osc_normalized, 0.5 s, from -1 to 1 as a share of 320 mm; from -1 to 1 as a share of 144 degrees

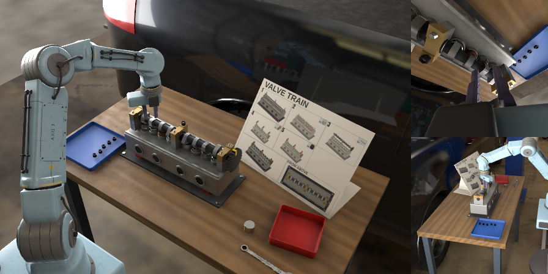R 579 105 210, 0 0 -100, -76 65 0, 22. Base. Camera -224 -666 1030, 63 44 -64, 57 -82 0

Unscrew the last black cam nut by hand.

[0.129, -0.271, -0.019, -0.001, 0.002, -0.316, 0.39, 0.000, 0.000, 0.000]
